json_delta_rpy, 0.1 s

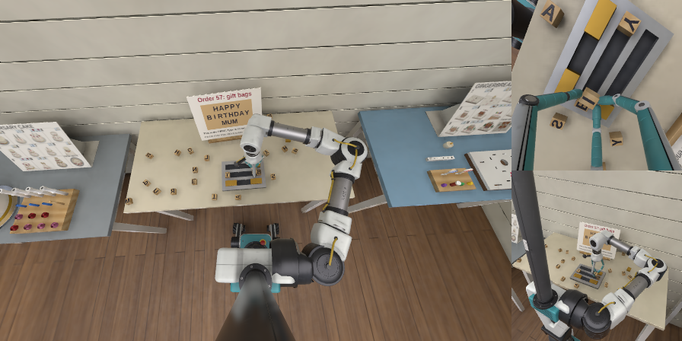R 464 13 60, 3 -1 -100, 100 9 3, 22, tips 0 -34 200, 7 5 200, -9 5 201. Base. Camera 117 -5 919, 36 1 -93, 1 -100 0

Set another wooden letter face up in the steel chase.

{"arm": {"position": {"x": -0.4, "y": 0.0, "z": -3.4}, "rotation": {"roll": -0.2, "pitch": -0.3, "yaw": 0.2}, "grip": 0.04}}
